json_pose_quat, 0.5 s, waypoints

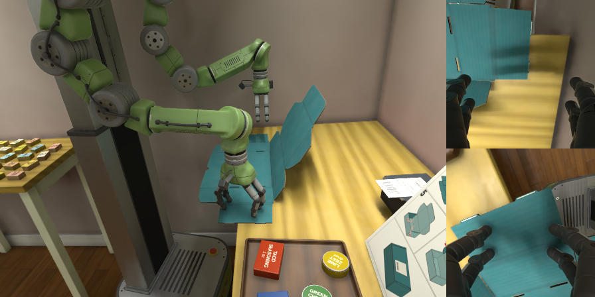R 390 -170 17, 0 1 -100, -98 20 0, 75, tips 18 -45 146, 18 45 146, -18 46 147, -18 -46 147. L 377 342 111, 0 0 -100, -16 99 0, 126, tips 19 74 147, 18 -74 146, -18 -74 147, -18 74 147. Base. Camera 565 -783 521, -29 85 -44, 96 27 -10
{"right": {"position": [0.390, -0.170, 0.017], "rotation": [0.003, -0.633, 0.774, 0.002], "gripper": 0.075, "thumb": [0.018, -0.045, 0.146], "index": [0.018, 0.045, 0.146], "middle": [-0.018, 0.046, 0.147], "ring": [-0.018, -0.046, 0.147]}, "left": {"position": [0.377, 0.342, 0.111], "rotation": [0.001, -0.081, 0.997, -0.001], "gripper": 0.126, "thumb": [0.019, 0.074, 0.147], "index": [0.018, -0.074, 0.146], "middle": [-0.018, -0.074, 0.147], "ring": [-0.018, 0.074, 0.147]}, "base": [0.000, 0.000, 0.000]}

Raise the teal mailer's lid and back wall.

{"right": {"position": [0.390, -0.170, 0.018], "rotation": [0.000, -0.632, 0.775, 0.000], "gripper": 0.072, "thumb": [0.019, -0.045, 0.147], "index": [0.018, 0.042, 0.147], "middle": [-0.018, 0.045, 0.147], "ring": [-0.018, -0.047, 0.147]}, "left": {"position": [0.332, 0.278, 0.062], "rotation": [-0.002, -0.081, 0.997, 0.000], "thumb": [0.018, 0.074, 0.147], "index": [0.018, -0.074, 0.147]}}
